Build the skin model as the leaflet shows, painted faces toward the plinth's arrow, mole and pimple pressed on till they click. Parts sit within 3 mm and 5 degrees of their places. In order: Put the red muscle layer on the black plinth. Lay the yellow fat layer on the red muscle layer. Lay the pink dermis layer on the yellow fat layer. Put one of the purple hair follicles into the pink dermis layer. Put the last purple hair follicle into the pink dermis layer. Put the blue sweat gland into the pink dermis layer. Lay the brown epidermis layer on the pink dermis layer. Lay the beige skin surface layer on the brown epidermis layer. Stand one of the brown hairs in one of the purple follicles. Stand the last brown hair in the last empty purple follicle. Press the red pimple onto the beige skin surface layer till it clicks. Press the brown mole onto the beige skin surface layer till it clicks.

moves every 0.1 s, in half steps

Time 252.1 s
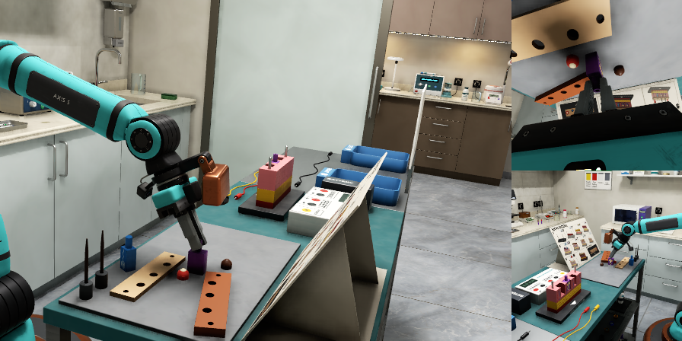C515 R483607491546587484533500594012

R498476502
R500452502500498500500
R501422508500488500500
R503398516500478500500
R508386531500470500500
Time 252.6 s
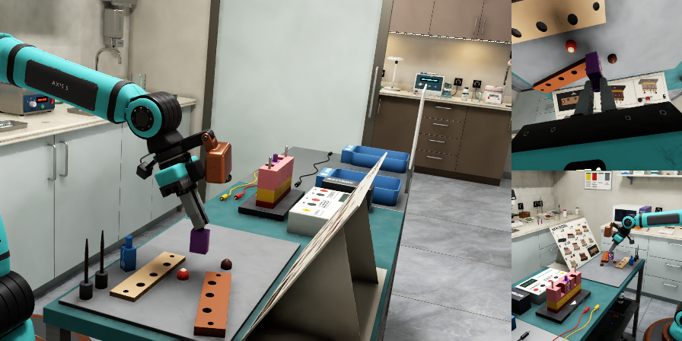C515 R484594493547587488525500597012

R511388543500468498500
R513410545500472498500
R510434537500480500500
R506462524502488500500
hold
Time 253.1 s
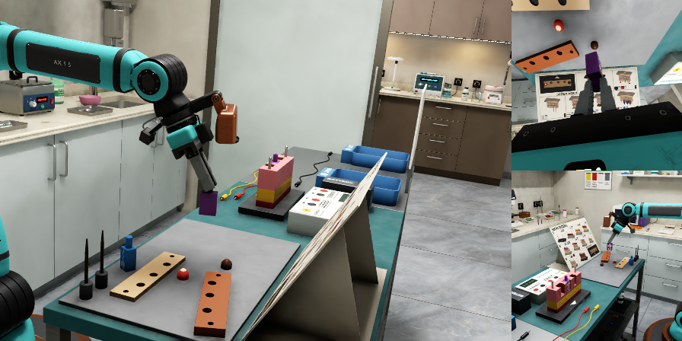C515 R486579501549587496509500600012

hold
hold
hold
R505494522498496500500
R513488547498490500500
R525482580498480500500
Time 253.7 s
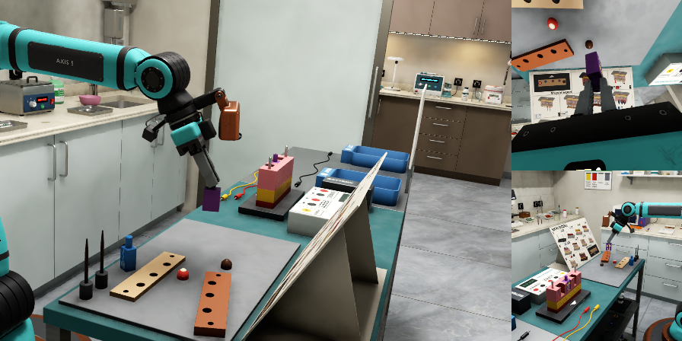C515 R488578505549587497506500600012

R533478604500474500500
R538476621500470500500
R540474629502468500500
R540472631502466500500
R540474631502466500500
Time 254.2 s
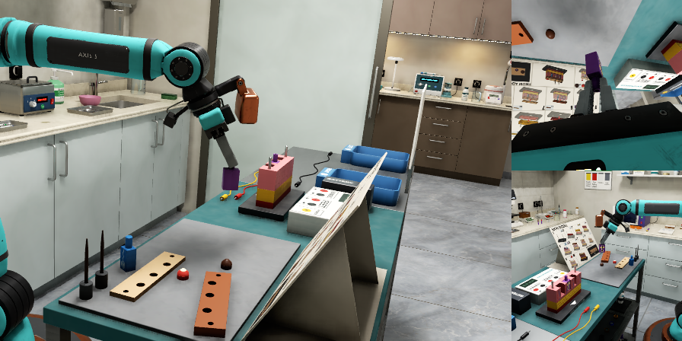C515 R496573531548587507484501599012

R540472631502468498500
R540474631502468500500
R540472631502468500500
R540474629502466500500
R540474629502466500500
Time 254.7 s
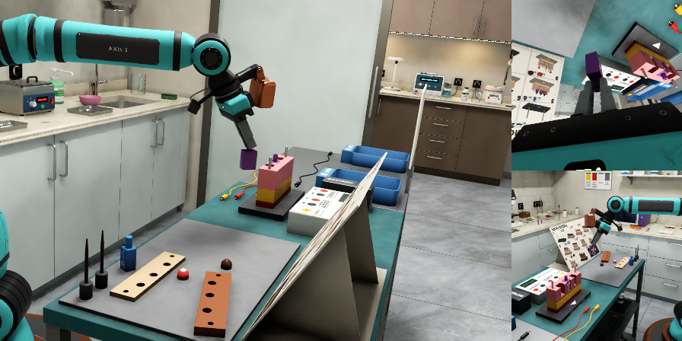C515 R505567558545587518461501592012

R538472629502466498500
R538472631502468500500
R538474631502468500500
R538474629502468500500
R538474629502466500500
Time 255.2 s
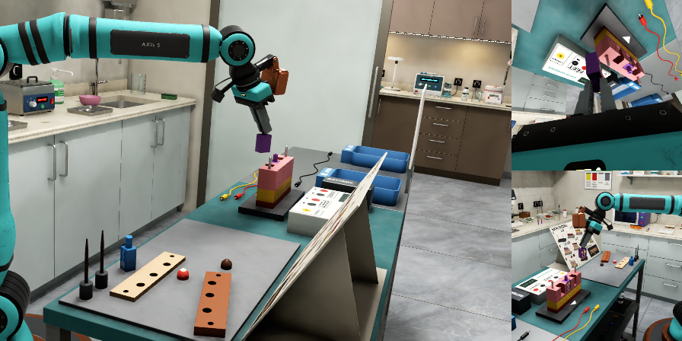C515 R514562585539588528441501581012

R538472629502466500500
R538474629502466500500
R538478629502466500500
R538486629502464498500
R536502627502462498500
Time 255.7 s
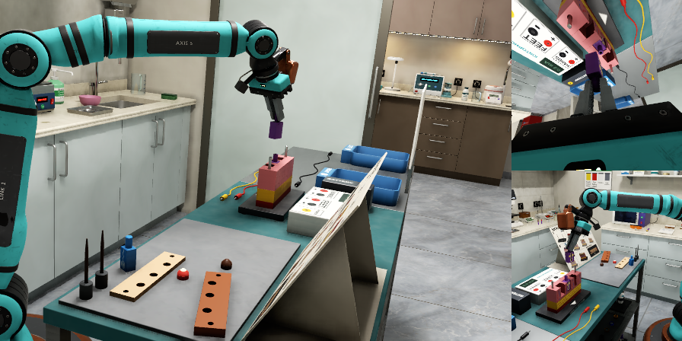C515 R522558613531587537422501563012

R534522620502458500500
R526550598502458500500
R517574571502460500500
R507574541502472500500
R503562518502484500500
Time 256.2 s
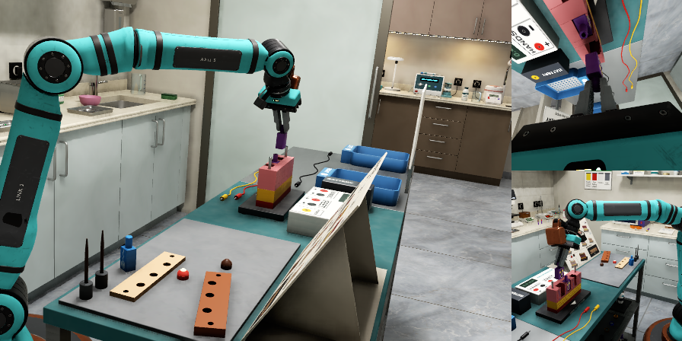C515 R527570630520587545409500540012

R500536506
R498518500
hold
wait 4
R496496498
hold
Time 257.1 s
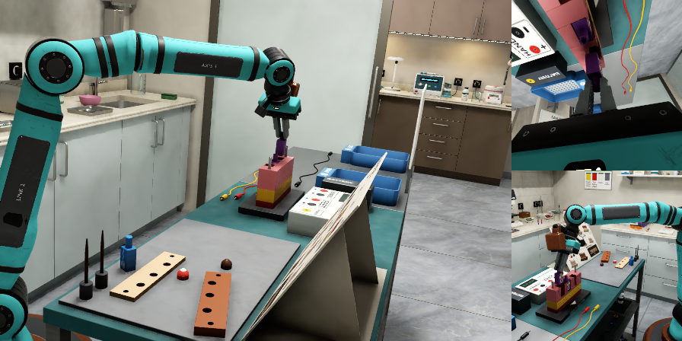C515 R527574630519587545408500539012

hold
R496506498500498500500
R496516498
R496522498498498500500
R498526500
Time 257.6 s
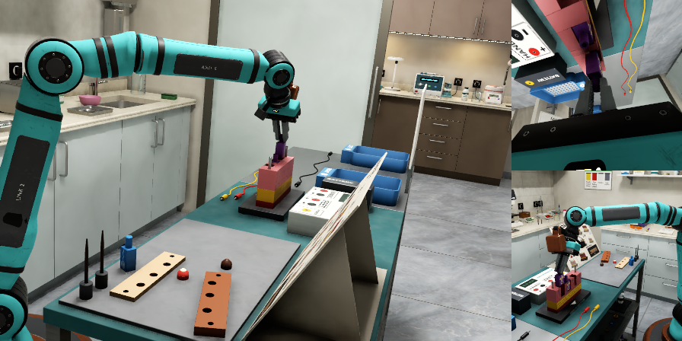C515 R527577630519587545408500538012

R498538500
R498554500
R496556498
R496546498
R496528498
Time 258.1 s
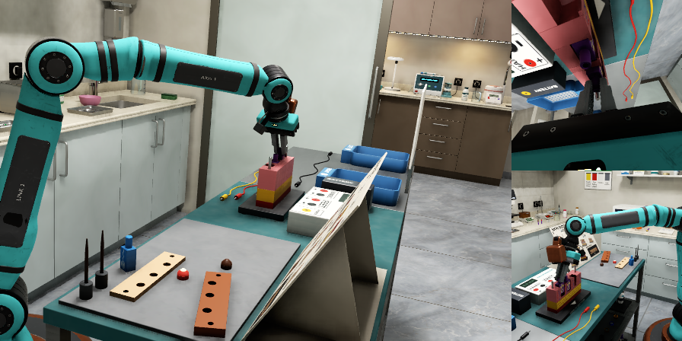C515 R527587630519587545408500538012

hold
hold
hold
R498498500500500500514
R498498500500500500513
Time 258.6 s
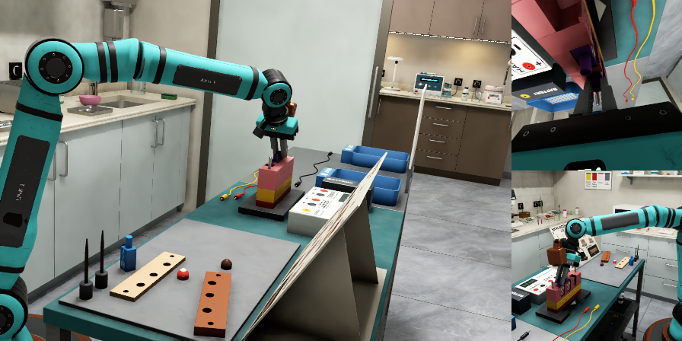C515 R527589630519587545407500538024

hold
hold
R496492498
R496472498
R496448496500502500500
R489438481500516500500
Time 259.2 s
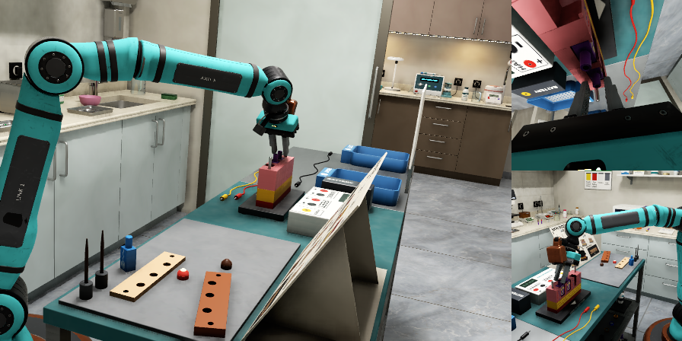C515 R526586630519587545408500538025

R482440463500532500500
R470454442500542500500
R463468425500548500506
R455482413500548500500
R452490407500550500500
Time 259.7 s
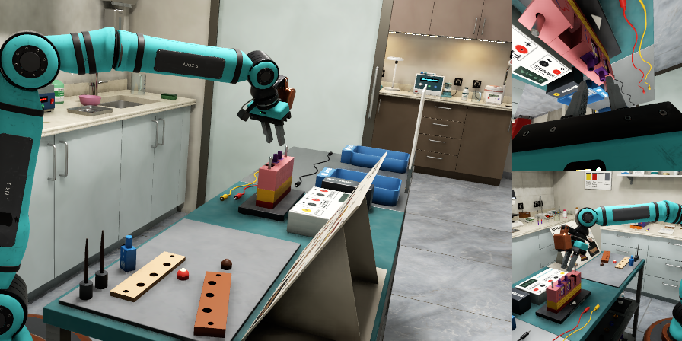C515 R521577618530587538422500563031

R448496402498548500500
R446500398498550500500
R444502396498548500500
R445504394498550500500
R443504394498548500500
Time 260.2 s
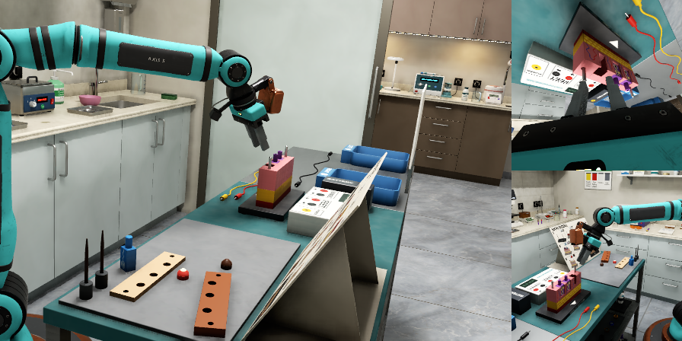C515 R510577597542588525449500586031

R443506394498550500500
R443504392498550500500
R443504394498550500500
R441504392498548500500
R441504394498548500500
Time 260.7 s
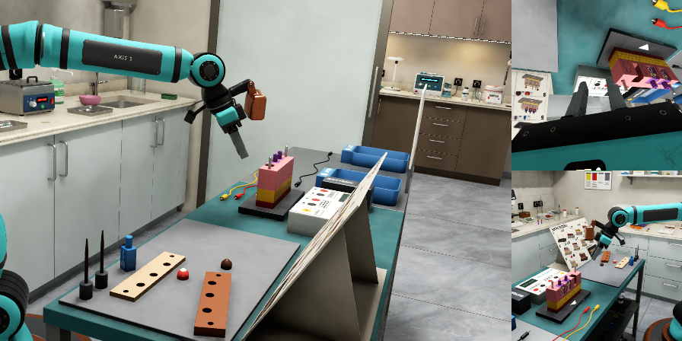C515 R499579574548588508483500599031

R441504392498548500500
R441504392500550502500
R441506394500550502500
R439506394498550502500
R439506394498550502500
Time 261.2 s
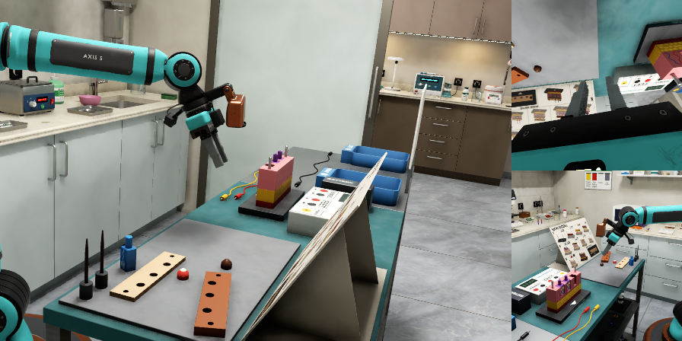C515 R487580551547588491519499598031

R439504394498550500500
R439504394498550500500
R439504394498550500500
R439506396498548502500
R437504396498548502500
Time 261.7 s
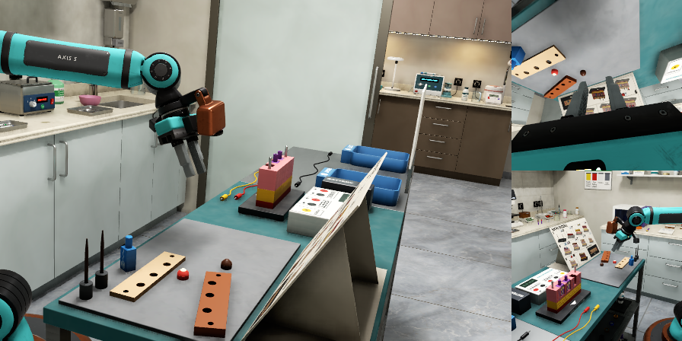C515 R474582529541588475553499585031

R437506396498550502500
R437504396498550502500
R437504396498550502500
R438506398498550502500
R438510402500550502500
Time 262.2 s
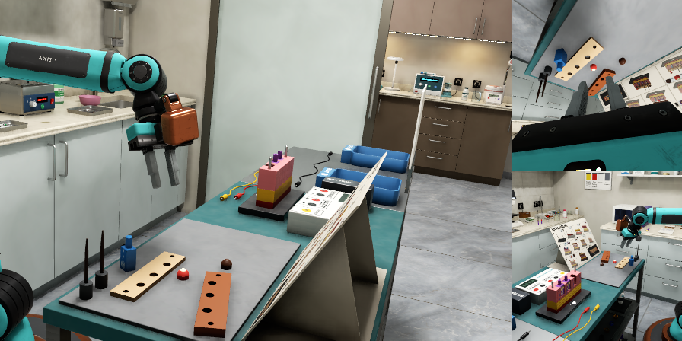C515 R461583506529588463580500560031

R440512404500550502500
R442516408498548502500
R447518416498546502500
R458522437498540502500
R471524458498530502500
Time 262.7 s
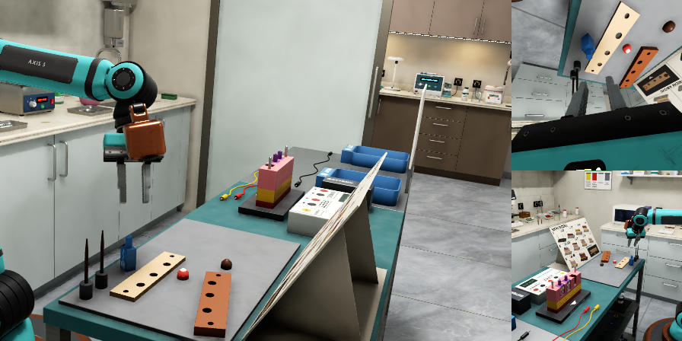C515 R450587488514588455595500530031

R485518479498518500500
hold
R498500498500504500500
R498498500
hold
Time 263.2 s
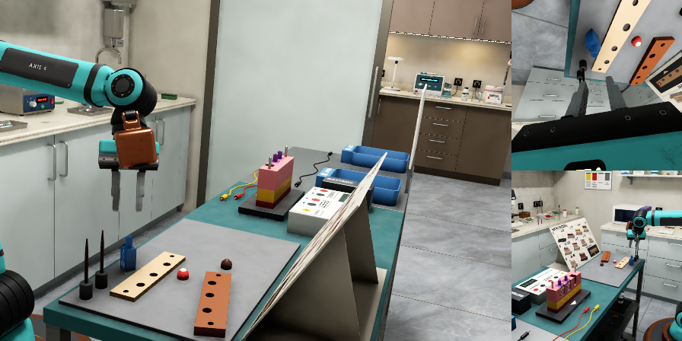C515 R448590485510588454598500522031

hold
hold
R498498502
hold
R500498504
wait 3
R498498500500492500500
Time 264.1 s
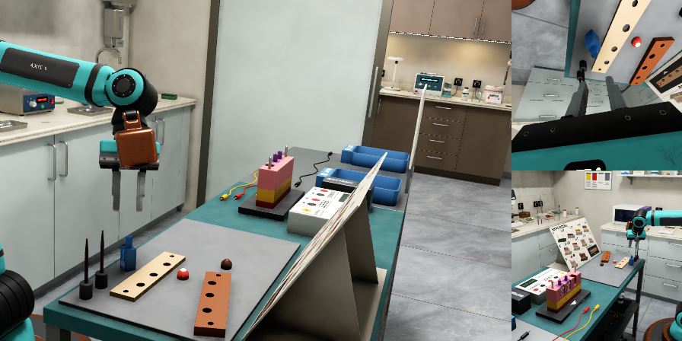C515 R448590485510588454598500522031

R500498502500482500500
R500498502500470500500
R500498504500460500500
R500498504500454498500
R500498504500452498500
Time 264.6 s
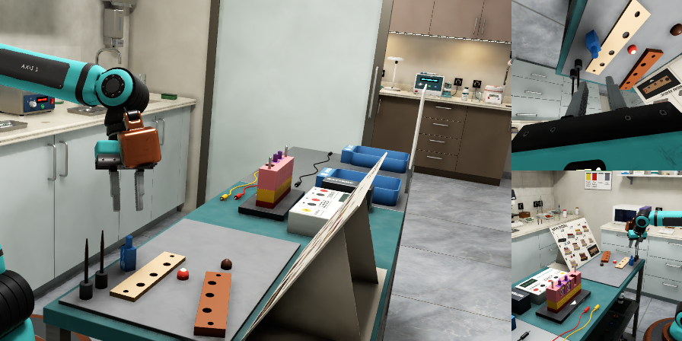C515 R449590486520588458591500542031

R500498504498452498500
R502496504498452500500
R502498506500452500500
R502498506500452500500
R500498506500452498500
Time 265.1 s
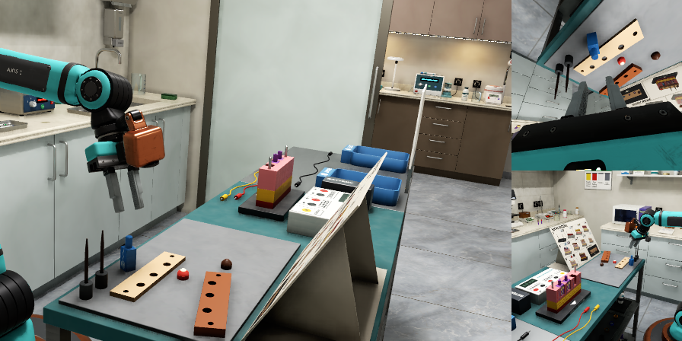C515 R449590487533588467570500571031

R500498506500452498500
R500498504500452498500
R502500504500454500500
R502500504500460500500
R502500504500470500500
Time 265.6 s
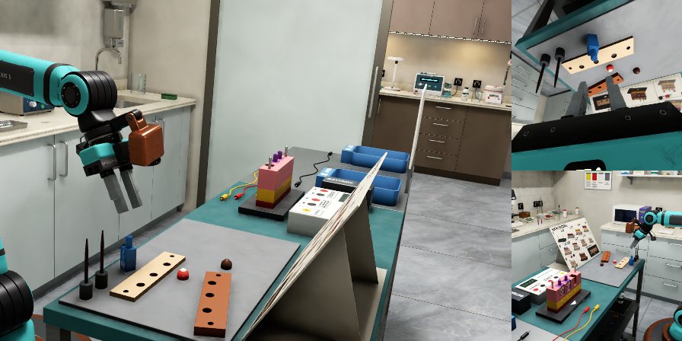C515 R450590488543588480542500591031

R500498504500482500500
R500498502
hold
hold
hold
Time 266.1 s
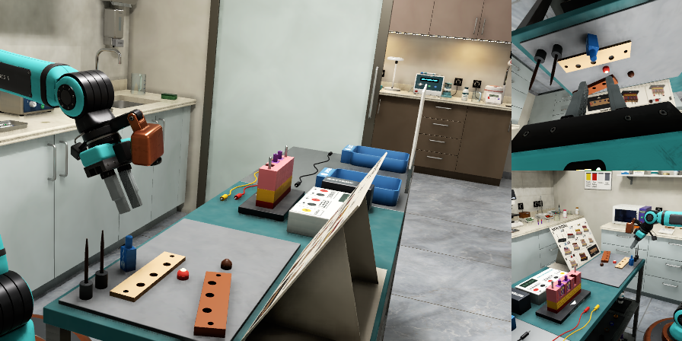C515 R450590488544588484534500594031

R498520500
R498544500
R498570500
R500582502
R500576502
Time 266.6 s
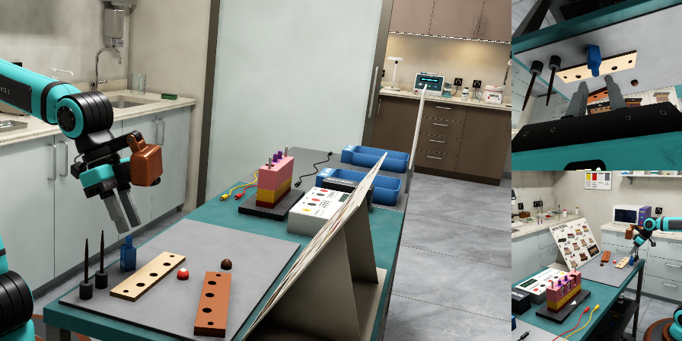C515 R450602488544588484535500594031

R498558502
R498532500
hold
hold
R498500500500500498469
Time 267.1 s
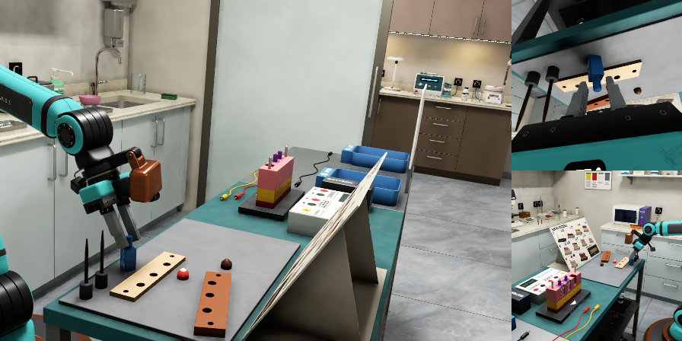C515 R450608488544588484535500594031

hold
hold
hold
R500494502
R500476502500502500500
R500454502500504500500
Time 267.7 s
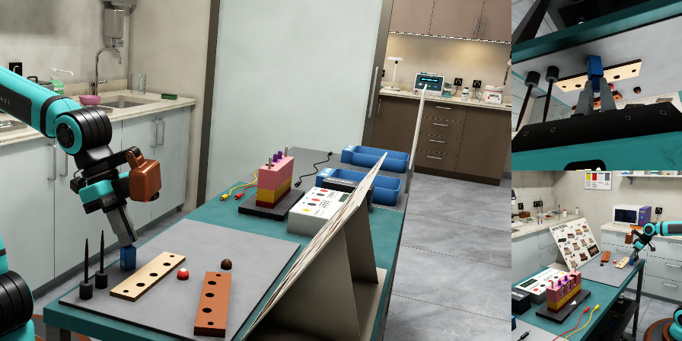C515 R450607488545588484535500594012

R502422504500512500500
R503400508502522500500
R511386521500530500500
R518390531500532500500
R520410533500526500500
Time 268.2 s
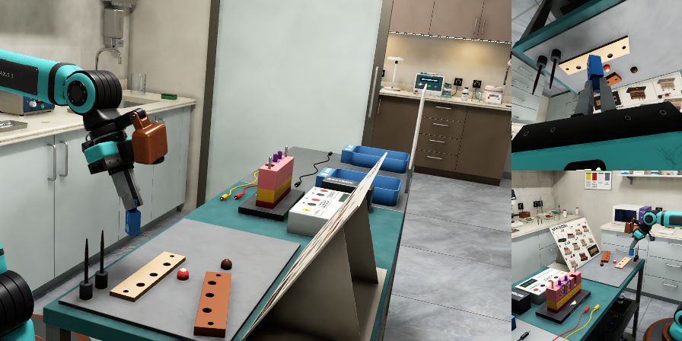C515 R451587491542588477549500587012

R518436529500520500500
R511464519
hold
hold
hold
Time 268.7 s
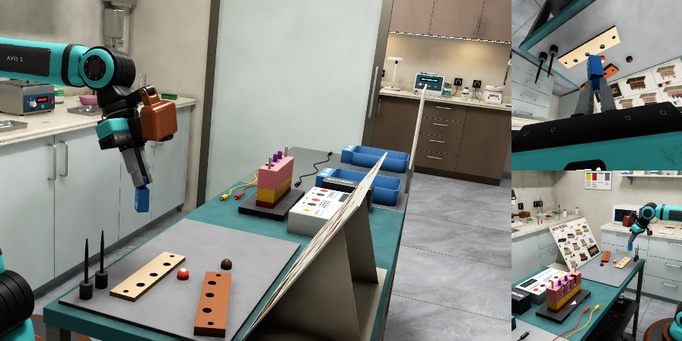C515 R454579495539588473556500583012

hold
R511492521500504500500
R525488544500508500500
R544482571500512500500
R554478590500516500500
R561476604502518500500
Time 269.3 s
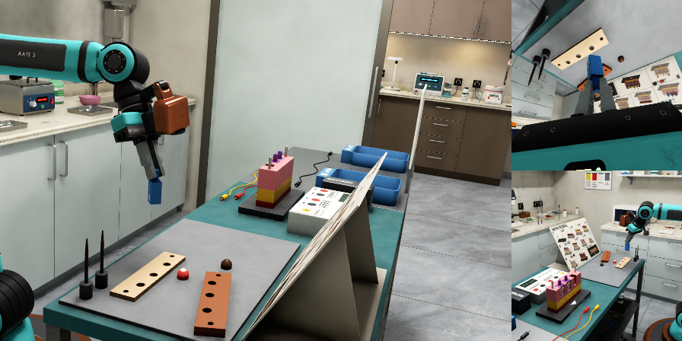C515 R460577504537588470562500579012

R567474612502520500500
R569472617502520500500
R571472619502520500500
R571472619502520500500
R569472619500520500500
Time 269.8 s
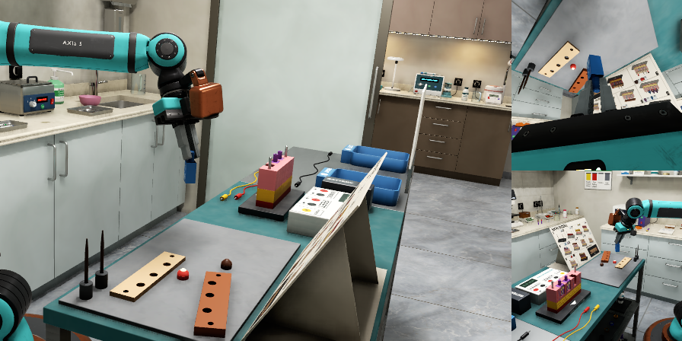C515 R474571528533588466573500569012

R569472619500520500500
R569472619500522500500
R569474619502522500500
R569474619502522500500
R569472619502520500500
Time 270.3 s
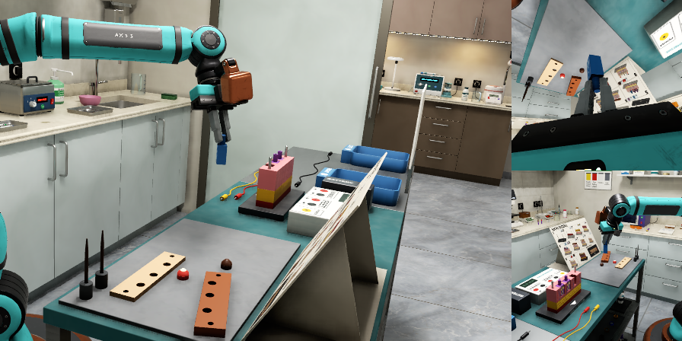C515 R489565554527588461583500556012

R569472619500520500500
R569472617500520500500
R567472616500522500500
R567474616502522500500
R567478616502522500500
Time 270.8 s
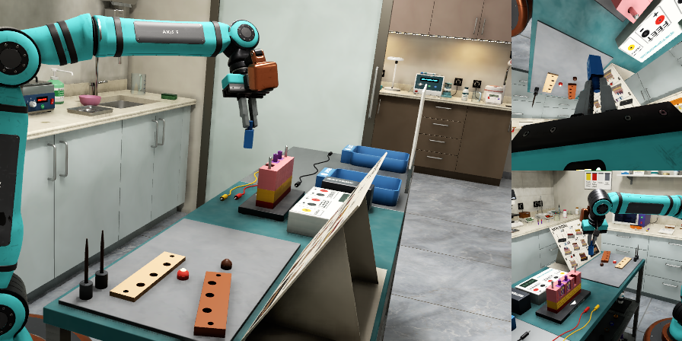C515 R504560579520588457591500542012

R567492616500524500500
R567510614500526500500
R558540598500528500500
R543570577500528500500
R525578546500522500500
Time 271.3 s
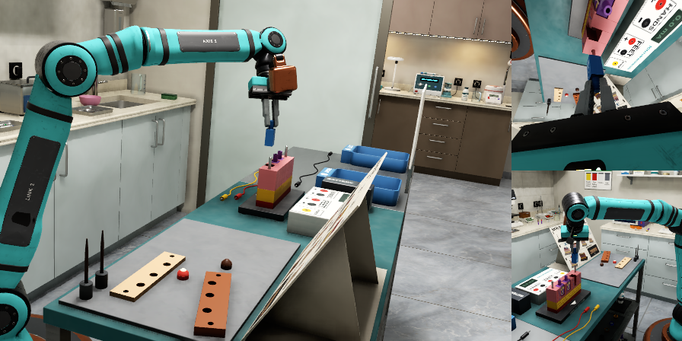C515 R518564602512588454597500524012

R509570523
R499546508
R496522502502502500500
hold
hold
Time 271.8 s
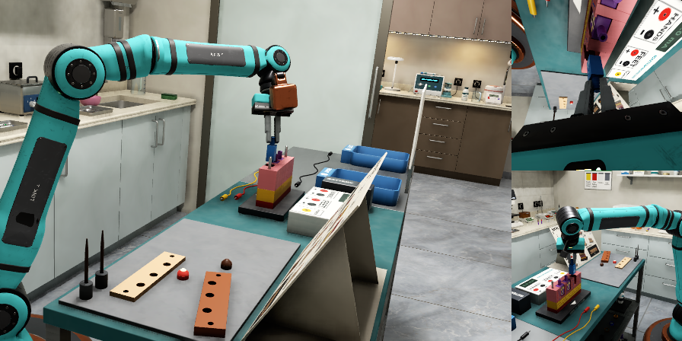C515 R519574605509588454598500519012

hold
hold
hold
R498496498
R496494498
hold
R496496498
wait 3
R498506500
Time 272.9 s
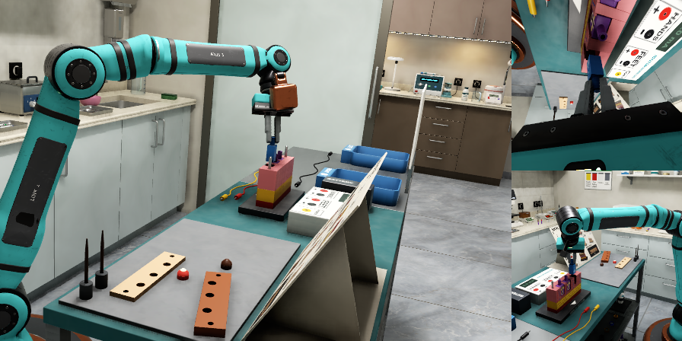C515 R519574605509588454598500518012

R496516500
R496524500498498500500
R496526500
R498540500
R498554500
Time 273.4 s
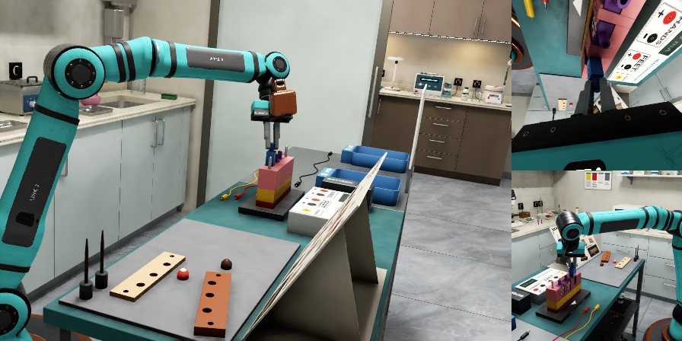C515 R519580605509588453598500519012

R498556500
R496546498
R496528498
hold
hold
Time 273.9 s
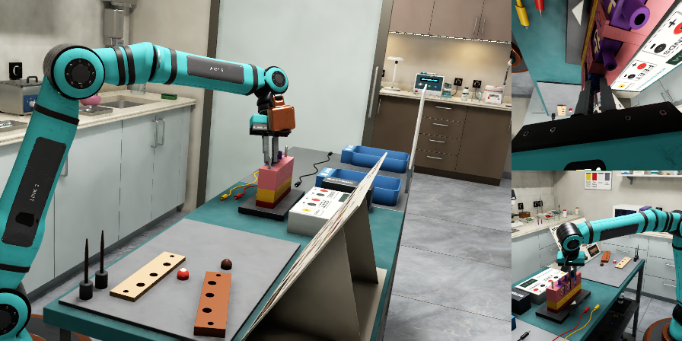C515 R519589605509588453598500519012

hold
R498496500502500500514
R498496500500500500513
hold
hold
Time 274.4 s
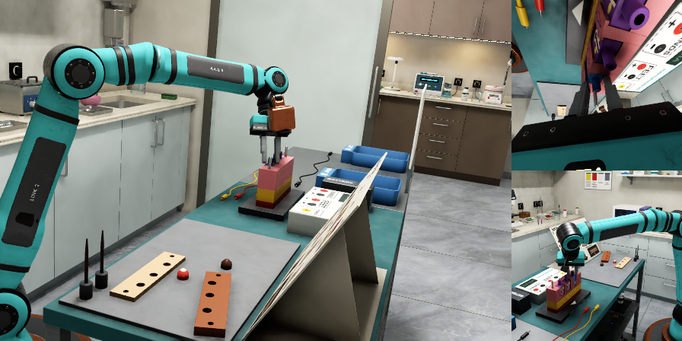C515 R519589605509588453598500519025

R496494500
R496474500
R496452494502500498500
R490438463506502500500
R485440427510504501540
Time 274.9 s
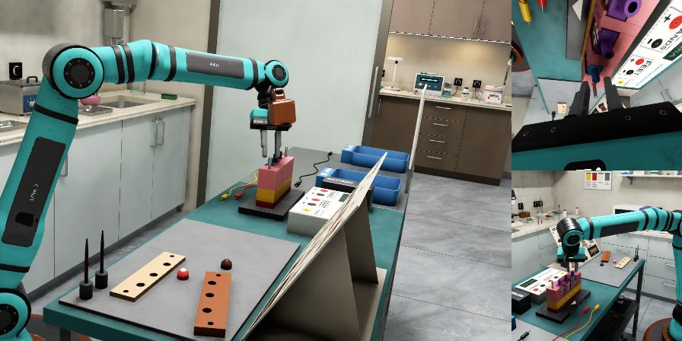C515 R519583603509588454598500519025

R479460394514506503540
R476482376514506503530
R474500370512506501500
R474510368512504501500
R474516368512504501500
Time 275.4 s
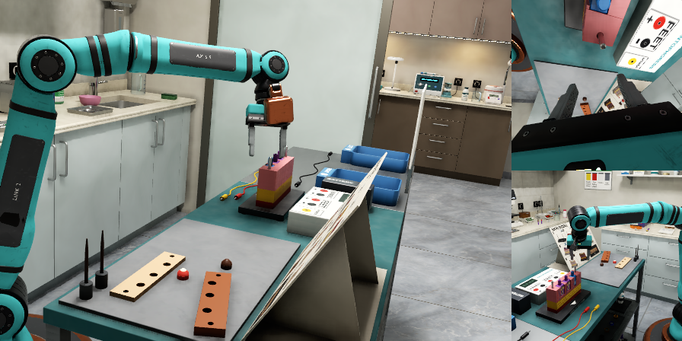C515 R514580578506593463599500515068

R474518366512504501500
R472518366510504501500
R472516368510504501500
R474516368510504501500
R474516368510506501500
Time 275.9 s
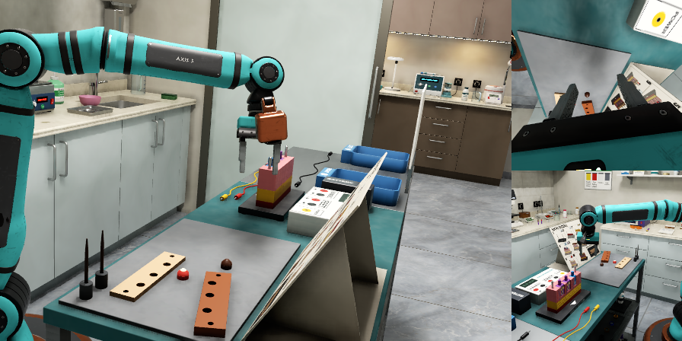C515 R509584550504596471599500512068

R474518366510506501500
R474516366510504501500
R474518366510504501500
R474518366510504501500
R474518366510504501500
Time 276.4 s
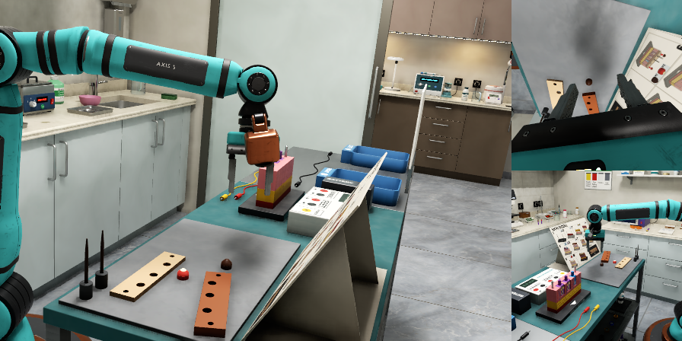C515 R505589522502598479600500509068

R474516366510504501500
R474516368510504501500
R474518368510506501500
R474518368510506501500
R474518366510504501500
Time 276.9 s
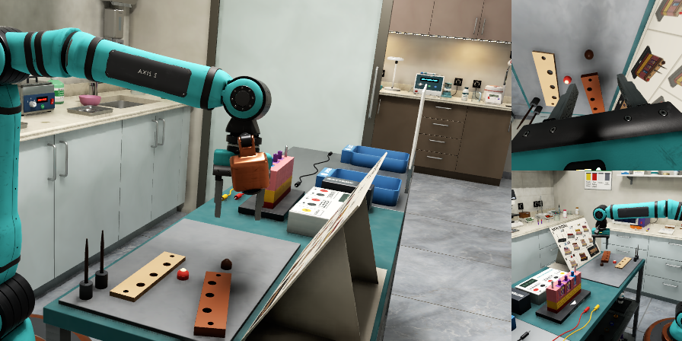C515 R500593493501599488600500505068

R476518366510504501500
R476520368510504501500
R476526370512506501500
R478532378512504501500
R482536403510504499500
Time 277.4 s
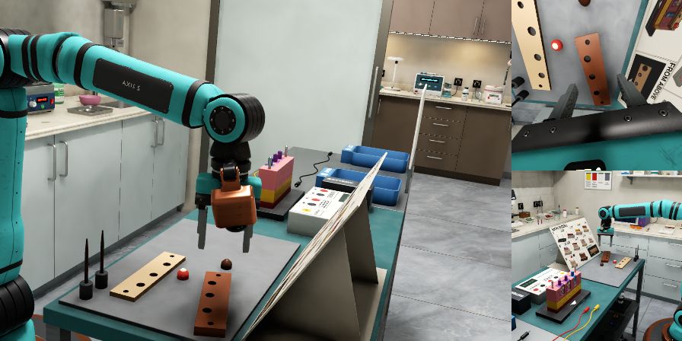C515 R495598466500600497600500502068

R488534433
R492524465502502500500
hold
hold
hold
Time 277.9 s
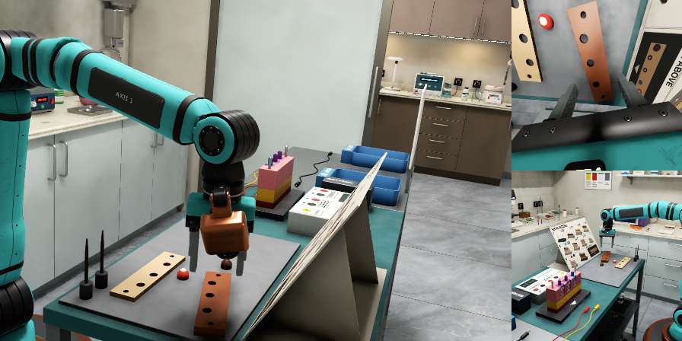C515 R494603457500600500600500501068

hold
hold
hold
R500498502
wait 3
R498520502
R498542502
R498570502
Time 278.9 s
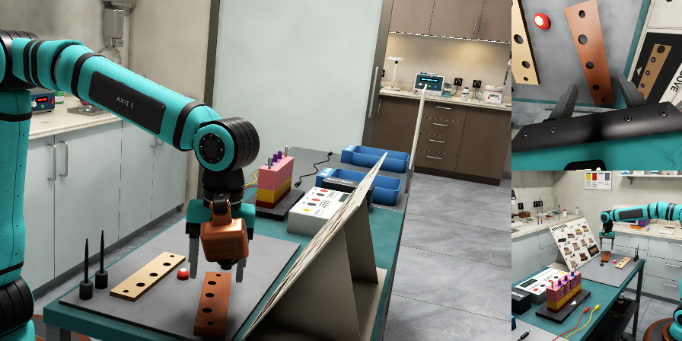C515 R494608457500600500600500501068

R498582500
R498574500
R498556500
R498530502
hold
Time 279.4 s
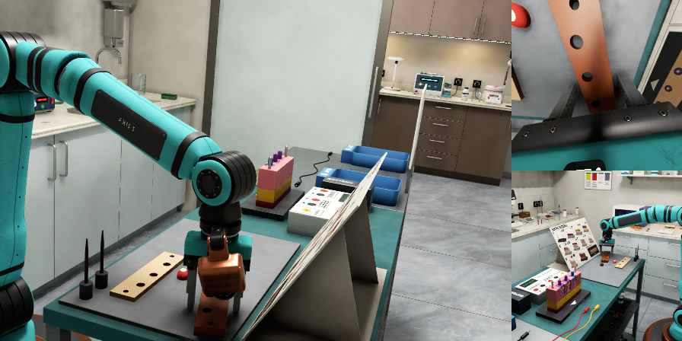C515 R494621457500600500600500501068

hold
R500498502500502500462
hold
hold
R498498500
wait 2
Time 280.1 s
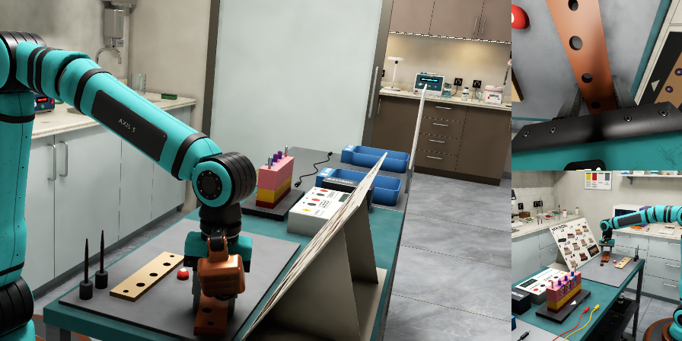C515 R494621457500600500600500500049

R498476500
R498452502500502500500
R499418508500512498500
R501396514500522498500
R504384528500530500500
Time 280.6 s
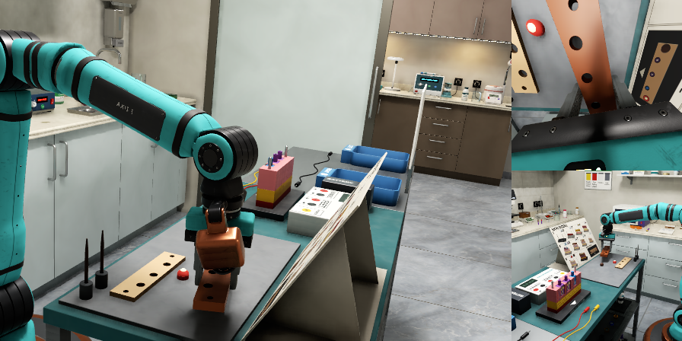C515 R494607458501600500600499492049

R507388541500530500500
R507410545500526500500
R506434538502520500500
R503462522
R501482510
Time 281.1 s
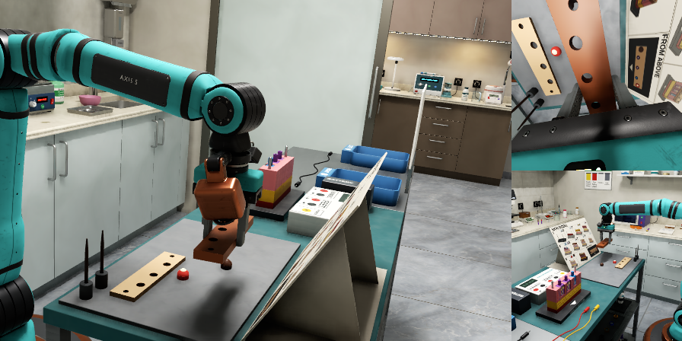C515 R496592465500600500597500476049

hold
hold
R502494526
R507488553498500500500
R514482589
R519478613500502500500
